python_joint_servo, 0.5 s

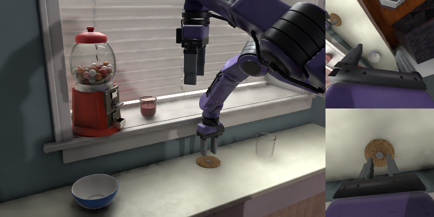R joints 110 3 -38 82 66 -54 1, 501 -485 698, 0 0 -100, 71 71 0, 38. L joints 130 -11 73 44 89 128 -172, 493 -87 1102, 0 0 -100, 0 100 0, 94. Torso joints 628. Camera 346 671 1273, 28 -91 -32, -96 -29 0
right.servo_j([1.928, 0.051, -0.668, 1.423, 1.145, -0.951, 0.015])
right.gripper.move(0.038)
left.servo_j([2.276, -0.195, 1.272, 0.772, 1.553, 2.242, -2.995])
left.gripper.move(0.094)
torso.move(0.628)

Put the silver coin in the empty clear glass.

right.servo_j([1.858, 0.078, -0.636, 1.376, 1.147, -0.904, 0.000])
right.gripper.move(0.034)
left.servo_j([2.277, -0.193, 1.273, 0.775, 1.553, 2.241, -2.993])
